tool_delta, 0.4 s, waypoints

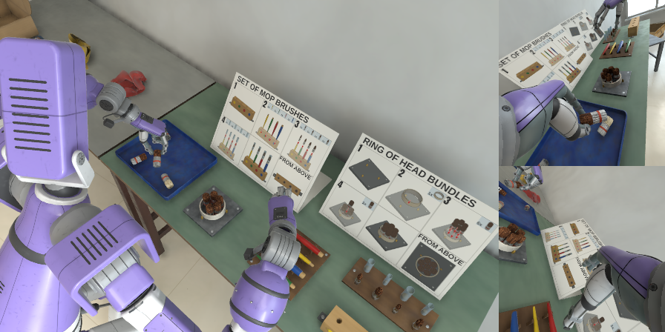R 93 891 546, 25 88 40, -10 -39 92, 96, tips 15 -12 123, 21 106 124, 4 106 125, -13 107 122. L -298 929 809, 1 98 -17, -100 0 -4, 9, tips 15 -30 124, 16 -63 125, 7 -44 64, -10 -42 57. Base. Camera 1062, 0 78 63, 100 0 0

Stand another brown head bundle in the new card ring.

R500500500t500500500i500500500r500500500 L545459509501462548491t501487496i502512496m500499499r500500500
